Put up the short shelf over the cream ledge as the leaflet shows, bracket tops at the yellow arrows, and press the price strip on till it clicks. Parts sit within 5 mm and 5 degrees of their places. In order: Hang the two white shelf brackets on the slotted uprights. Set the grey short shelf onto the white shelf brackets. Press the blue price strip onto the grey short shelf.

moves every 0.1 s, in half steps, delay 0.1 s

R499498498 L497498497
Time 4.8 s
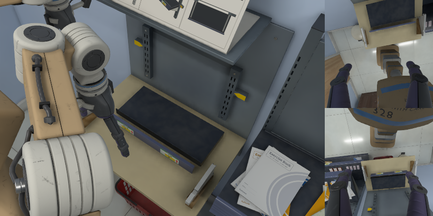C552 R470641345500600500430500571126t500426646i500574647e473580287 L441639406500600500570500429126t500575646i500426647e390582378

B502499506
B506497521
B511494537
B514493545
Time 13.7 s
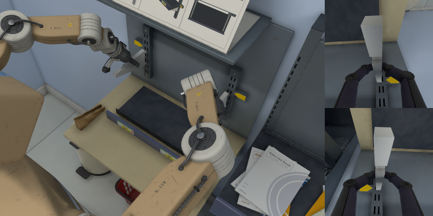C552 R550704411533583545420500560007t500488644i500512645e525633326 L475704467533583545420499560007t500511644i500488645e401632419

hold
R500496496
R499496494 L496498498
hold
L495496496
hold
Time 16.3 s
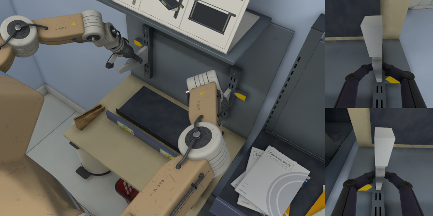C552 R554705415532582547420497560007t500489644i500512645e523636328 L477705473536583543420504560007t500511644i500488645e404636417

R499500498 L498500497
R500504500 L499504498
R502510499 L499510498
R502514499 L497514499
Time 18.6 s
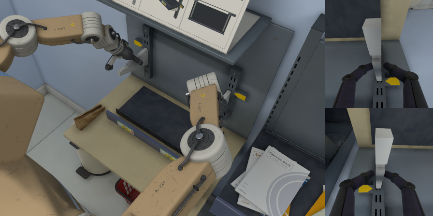C552 R553705414532582548420497560022t500480645i500519646e525635327 L476705471536583543420504560023t500520645i500480646e401635419

R456456436496484500500 L452454438500514504500
R449464428493470497500 L444462429500528507500
R445476426492460495500i500501500 L444476424501540509500e430470515
R439492432490454495500 L452492422502546511500
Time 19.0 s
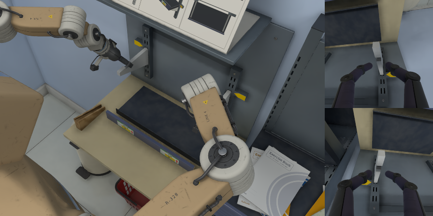C552 R543696401527582550413499550030t500476646i500523646e533627314 L467696458539583540427501569030t500524646i500477647e386626424

R437510445488452496500e516490464 L467510424503548512500t500501500
R439528462488450496500 L483528431503550512500
R438540475489448493500 L492542434501552513500
R443546484489448493500 L500548439501552513500
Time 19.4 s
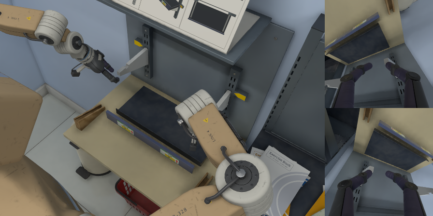C552 R530698389513585551401506516031t500476646i500523646e538625304 L459698442545585528457494590031t500524646i500477647e376624426

R449550489490448495500 L505550447503552512500
R456558497490448495500 L510556459504554510500
R469562507490448495500 L516564473502552511500e533530501
R482566520491448494500 L523568491503550512500
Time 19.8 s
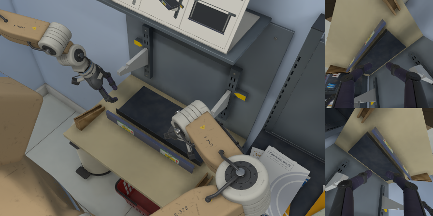C552 R518710387499589546404511476031t500476646i500524646e538630307 L461710430544589512496489599032t500525646i500477647e378629427

R494572528491448494500 L527572502505552511500
R501574532491450494500 L530572510504550510500
R505572535491452494500 L531572516505548509500
R511562533494462494500 L527562521504538507500
